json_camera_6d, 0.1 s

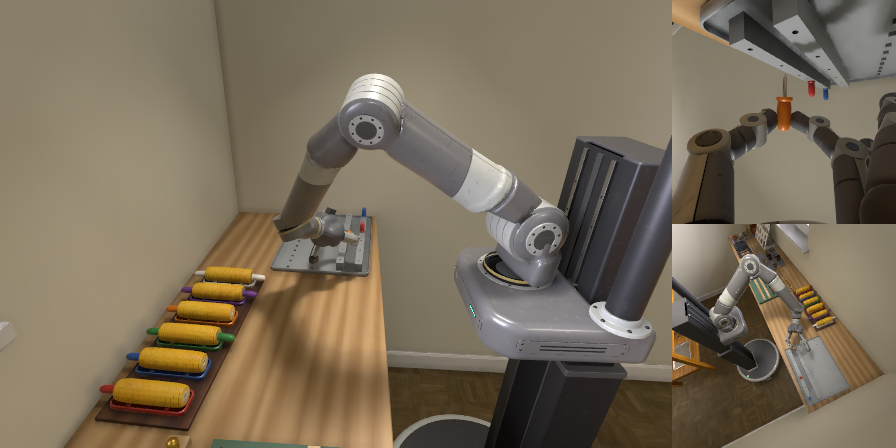R 37 33 1175, 52 12 84, -77 -35 53, 11, tips 0 -19 175, 30 109 170, 0 16 178, -30 105 172. Base. Camera 660, 1 -90 -43
{"arm": {"position": [0.037, 0.033, 1.175], "rotation": [-0.361, 0.928, 0.090, -0.771, -0.352, 0.531], "gripper": 0.011, "thumb": [0.000, -0.019, 0.175], "index": [0.030, 0.109, 0.170], "middle": [0.000, 0.016, 0.178], "ring": [-0.030, 0.105, 0.172]}, "base": [0.000, 0.000, 0.000]}

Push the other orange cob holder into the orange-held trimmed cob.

{"arm": {"position": [-0.001, 0.054, 1.132], "rotation": [-0.561, 0.827, 0.037, -0.682, -0.487, 0.545], "gripper": 0.000, "thumb": [0.000, -0.009, 0.172], "index": [0.030, 0.106, 0.172], "middle": [0.000, 0.002, 0.172], "ring": [-0.030, 0.100, 0.174]}, "base": [0.000, 0.000, 0.000]}
